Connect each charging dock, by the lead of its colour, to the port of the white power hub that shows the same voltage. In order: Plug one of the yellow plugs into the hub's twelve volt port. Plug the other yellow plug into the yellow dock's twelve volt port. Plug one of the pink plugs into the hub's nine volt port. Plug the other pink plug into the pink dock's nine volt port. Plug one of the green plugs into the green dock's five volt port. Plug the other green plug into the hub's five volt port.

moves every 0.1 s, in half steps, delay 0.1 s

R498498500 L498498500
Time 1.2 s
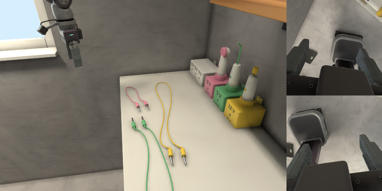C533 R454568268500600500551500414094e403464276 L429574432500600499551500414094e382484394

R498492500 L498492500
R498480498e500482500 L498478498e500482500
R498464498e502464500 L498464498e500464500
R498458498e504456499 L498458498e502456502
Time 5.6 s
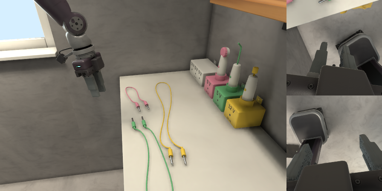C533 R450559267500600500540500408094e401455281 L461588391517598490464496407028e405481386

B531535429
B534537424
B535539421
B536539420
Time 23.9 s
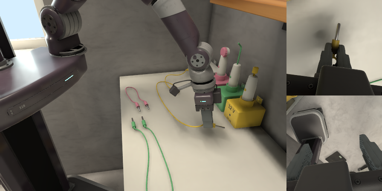C533 R426559273501600500462500407094e402455318 L552608370522597492473499404013e494502393

L518500510499482490500
L505498503
hold
hold
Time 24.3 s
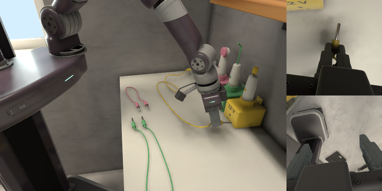C533 R426559273501600500462500407094e402455318 L557608373530595496488500401013e495504393

L498500500
hold
hold
L496500501
hold
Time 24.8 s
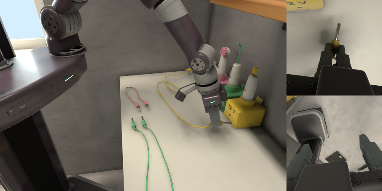C533 R426559273501600500462500407094e402455318 L557609373530595496488500401013e495504393

hold
hold
L501504520500490502500
L504512542500480502500
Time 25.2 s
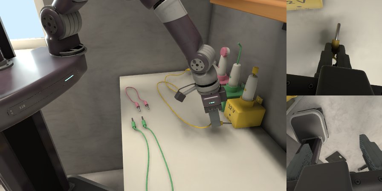C533 R426559273501600500462500407094e402455318 L557609373529595496489500401013e495504393

L506518556500474502500
L507518560500472500500
L509514549500476500500
L511510537502482500500
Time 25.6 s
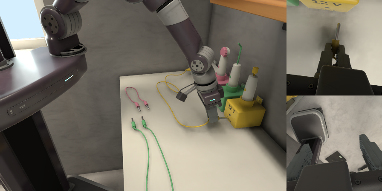C533 R426559273501600500462500407094e402455318 L558613384528596502508499400012e496507397

L517506522502490500500
L520502511
L523498505
L523496505
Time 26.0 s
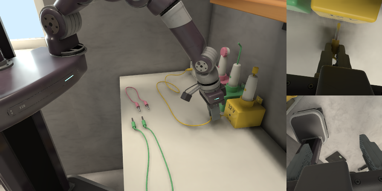C533 R426559273501600500462500407094e402455318 L562614388528596504514500401012e499510399

L523498505
L525498504
L525498504
L525498506
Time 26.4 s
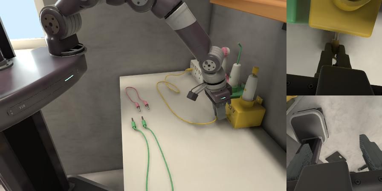C533 R426559273501600500462500407094e402455318 L567614388528596504513500401012e501513400

L523498505
L525498504
L523498505
L521498505
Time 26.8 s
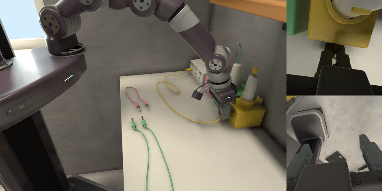C533 R426559273501600500462500407094e402455318 L571614389527596504513500401013e502516401

L523498505
L527498506
L529498506
L531498506
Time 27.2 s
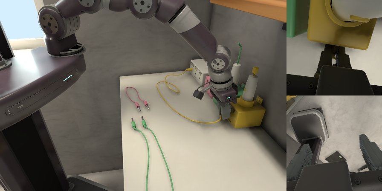C533 R425559273501600500462500407094e402455318 L571614389525597504513500401013e503518401

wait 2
L527496506
hold
L525496504
L510496503
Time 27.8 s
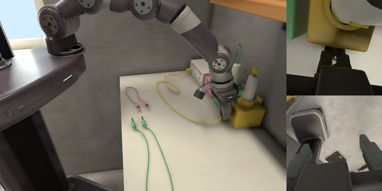C533 R425559273501600500462500407094e402455318 L571615389525597504513500401013e504519401

L496496501
L492496501
hold
hold
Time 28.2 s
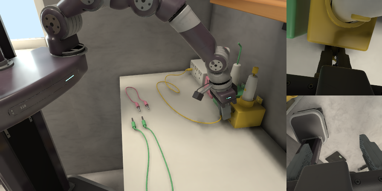C533 R427559273500600500462500407094e402455318 L571615389528596504513500401012e503516401

hold
L494494503500500500516
hold
hold
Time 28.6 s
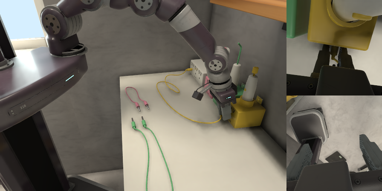C533 R427559274500600500462500407094e402455319 L571614389528596504513500401029e502516401

hold
L498496498
L490476497500504500500
L480456499500510498500
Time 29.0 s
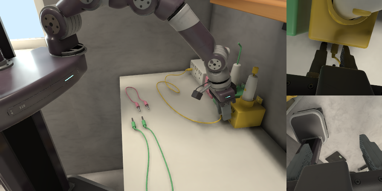C533 R426559273500600500462500407094e402455318 L570614389528596504513500401028e502515401

L461448508501520492500
L442454519503530490500
L428470531503534490500
L421488540503536490500
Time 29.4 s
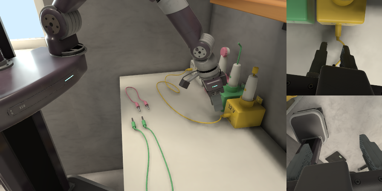C533 R426559273500600500462500407094e402455318 L561604391534594499496501400028e496501403

L423496543502536488500
Re500502500 L429498541502536488500e494452529
Re500504500 L429498539503536490500e503460532
L425500537503536492500
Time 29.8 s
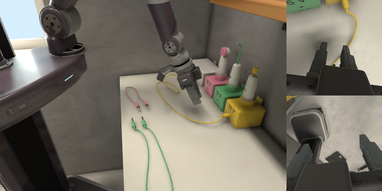C533 R426559273500600500462500407094e402455318 L545603400542590491470504405028e490490409

L423502538501536496500
L421506538503536504500
L419508538503536510500
L419510538506536511500
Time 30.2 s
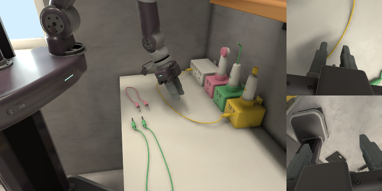C533 R426559274501600500462500407094e402455319 L529604407539590481446506416028e488485418

L415512543506538513500
L412514545506538513500
L412516545506536513500
L416516545506534511500
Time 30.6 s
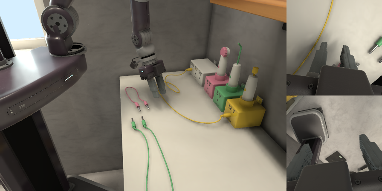C533 R426559274501600500462500407094e402455319 L511606416525594476424503435028e487484428

L431512536503530510500
L449510528503522508500
L474506516503512506500
hold
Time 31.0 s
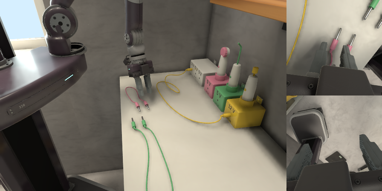C533 R426559274501600500462500407094e402455319 L498609423515595474413500450028e485485437

hold
hold
hold
hold
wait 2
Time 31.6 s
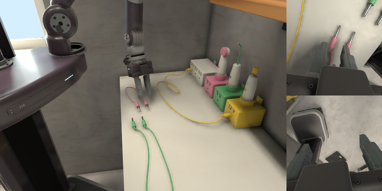C533 R426559274501600500462500407094e402455319 L498609423514596474413499451028e485485437

L500506502502508500500
L500516502502516500500
L498526500500524500500
L498530502500526500500
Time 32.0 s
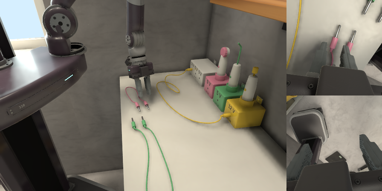C533 R426559274501600500462500407094e402455319 L498611423512596474409500458028e487486437

L500530502500520500500
L500528502500514498500
L498526500
L498524500502502500500
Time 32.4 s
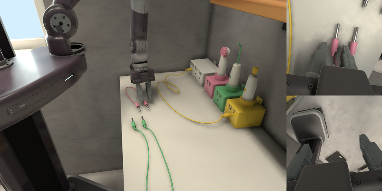C533 R426559274501600500462500407094e402455319 L498618423508596472404500471028e491493439

L498514500
hold
hold
L498498500500500500472
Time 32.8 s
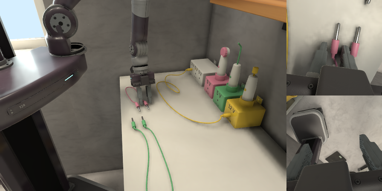C533 R426559274501600500462500407094e402455319 L498621423508596473404500471028e492496439

hold
hold
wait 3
L500480500500494498500
L502462502502486498500
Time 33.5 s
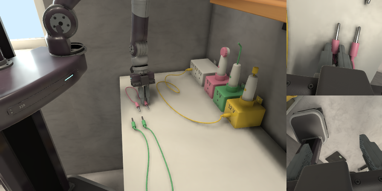C533 R426559274501600500462500407094e402455319 L498621423508596473404500471013e492496439

L505452503504476497500
L509450505506470497500
L524458513507466495500
L541472520507466495500
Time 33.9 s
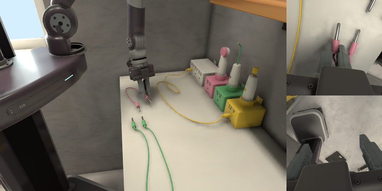C533 R426559274500600500462500407094e402455319 L500612424514596477410503457013e486487436

L552484525506464497500
L556492526506464497500
L556494526507466495500
L552494525507466495500
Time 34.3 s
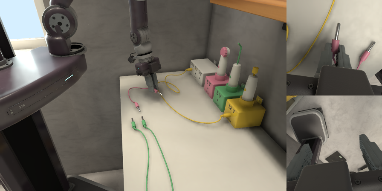C533 R426559274501600500462500407094e402455319 L509608429521597486424507435013e485484434

L552496525507464495500
L554498526507464495500
L559496530509466495500
L561498530509466495500
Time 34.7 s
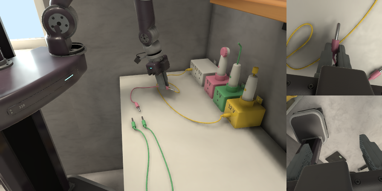C533 R426559274501600500462500407094e402455319 L521608434527596498444513418013e486486432

L565498531507464495500
L567498531507466495500
L569498532507466495500
L567500531507466495500
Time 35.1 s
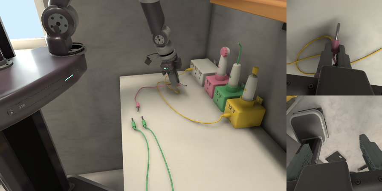C533 R426559274501600500462500407094e402455319 L535608441528595510467519408013e485492429

L552500525505474495500
L535500519505482495500
L518498510504490497500
hold
